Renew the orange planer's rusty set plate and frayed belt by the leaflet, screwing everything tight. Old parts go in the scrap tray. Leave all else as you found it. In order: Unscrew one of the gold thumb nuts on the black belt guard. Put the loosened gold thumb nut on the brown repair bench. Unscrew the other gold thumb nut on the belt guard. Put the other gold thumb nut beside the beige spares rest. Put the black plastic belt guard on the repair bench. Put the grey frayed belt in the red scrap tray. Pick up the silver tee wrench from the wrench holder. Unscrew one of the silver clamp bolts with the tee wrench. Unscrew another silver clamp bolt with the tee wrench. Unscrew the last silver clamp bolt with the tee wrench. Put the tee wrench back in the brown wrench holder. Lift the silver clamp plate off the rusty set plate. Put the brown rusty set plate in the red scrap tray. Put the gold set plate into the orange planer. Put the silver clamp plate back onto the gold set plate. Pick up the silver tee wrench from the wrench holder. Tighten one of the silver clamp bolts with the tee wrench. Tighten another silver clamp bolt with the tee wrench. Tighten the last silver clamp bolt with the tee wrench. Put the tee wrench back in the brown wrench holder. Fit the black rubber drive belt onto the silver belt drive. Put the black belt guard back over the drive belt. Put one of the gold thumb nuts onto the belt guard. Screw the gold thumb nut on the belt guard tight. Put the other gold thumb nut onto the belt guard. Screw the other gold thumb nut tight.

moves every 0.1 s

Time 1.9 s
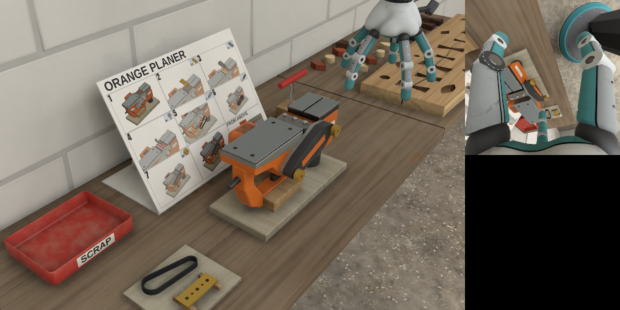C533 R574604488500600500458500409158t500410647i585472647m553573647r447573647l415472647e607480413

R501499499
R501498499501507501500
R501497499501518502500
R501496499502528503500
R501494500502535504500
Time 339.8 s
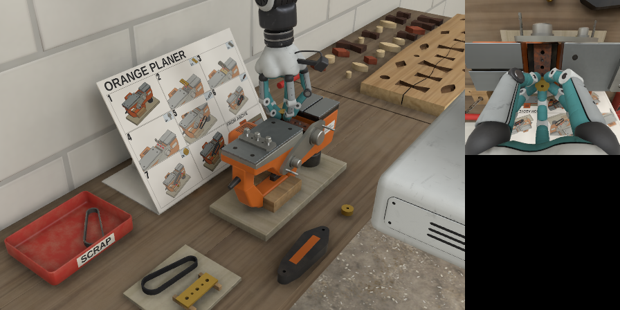C533 R526630497510599491401511504018t500482646i517494646m509513647r490512646l484495646e558492445

R501497499
R501497499
R501497500
R500497500
R499497501
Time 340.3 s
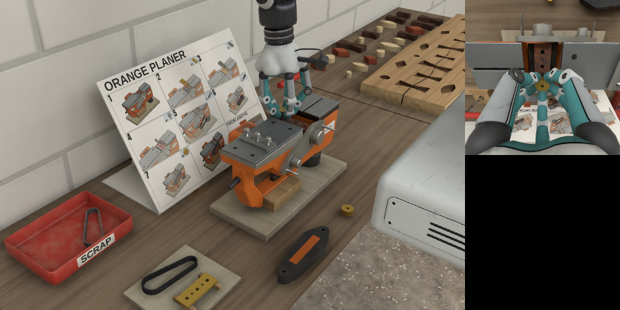C533 R526629497510599491401511504018t500482646i517494646m509513647r490512646l484495646e558492445

R499497501
R499497501
R499496501
R499497502
R500498502
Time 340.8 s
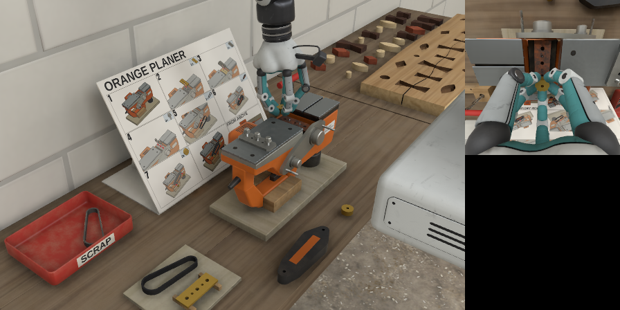C533 R525627498510599491401511504018t500482646i517494646m509513647r490512646l484495646e558492445

R501499501
R502499501
R503499501
R503499501
R502499501
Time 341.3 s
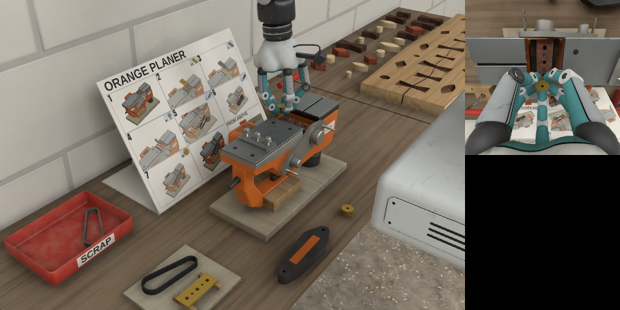C533 R525627499510599491401511504018t500482646i517494646m509513647r490512646l484495646e558492445

R501500501
R500500501
R498500502
R495499504
R494499505
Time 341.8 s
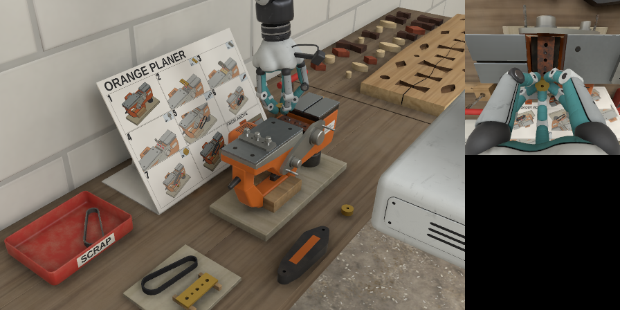C533 R524628500510599491401511504018t500482646i517494646m509513647r490512646l484495646e557493446

R495498504
R497497502
R498494500
R498493498
R498494496
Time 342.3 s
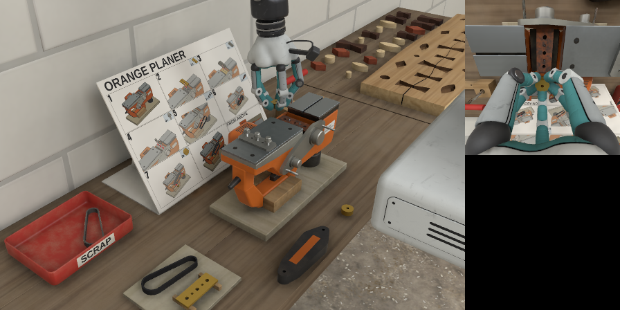C533 R522626501510599491401511504018t500482646i517494646m509513647r490512646l484495646e557493446

R499496497
hold
hold
hold
R500505500499500499500t500530479i464515469m481465468r523469468l536507472
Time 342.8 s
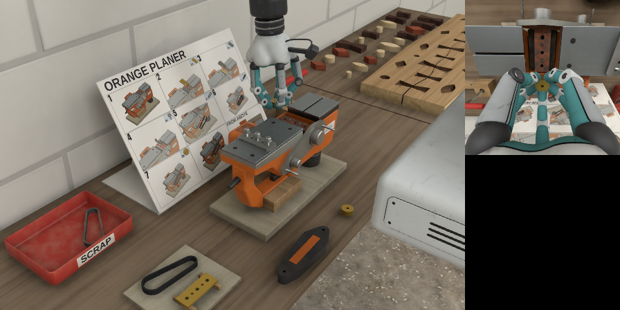C533 R521625501510599491401511504018t500482646i517494646m510513647r490513646l484495646e557492445

R500512500499500498500t500529479i464514470m482465469r523470469l535507473
R501515500499500498500t500529480i465514471m483466470r522470470l534506474
R502513499499500498500t500528480i466514471m483467471r522471471
R504507497t500528481i466515472r521471472l534506475
R506502495
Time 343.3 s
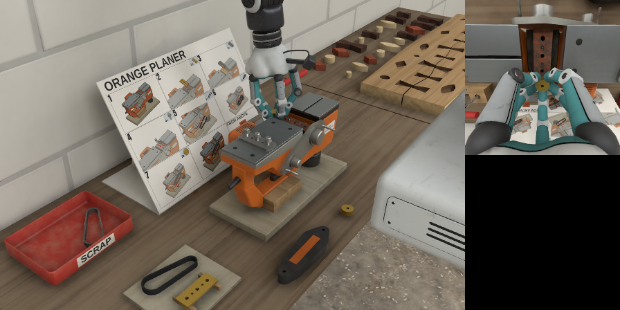C533 R522632500514598489401514504018t500482646i517494646m510513647r491513646l484495646e554497448

R507499495m483467472l533505476
R507500494i467514473
R507500494t500527482i466514472
hold
hold
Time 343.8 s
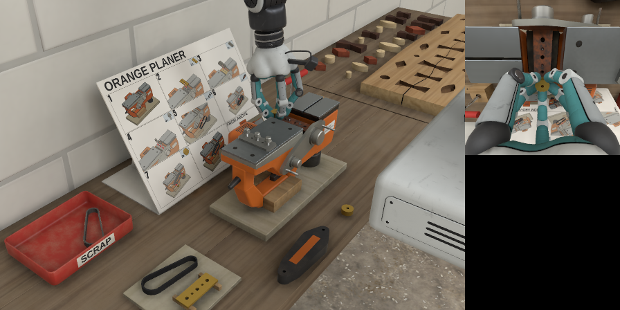C533 R522631500513599491401513504018t500482646i517495646m509514647r490513647l483495646e555495447

hold
hold
R507499495
R507498495
Rt500525483i466510473m479469471l533511473
R506498495
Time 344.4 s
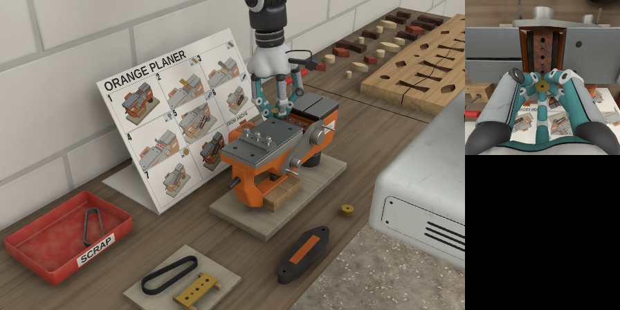C533 R523631500512599491401513505018t500482646i517495646m509514647r490513647l483495646e555495447

R506497495
R506497495l534508474
hold
R506498495
R506497495
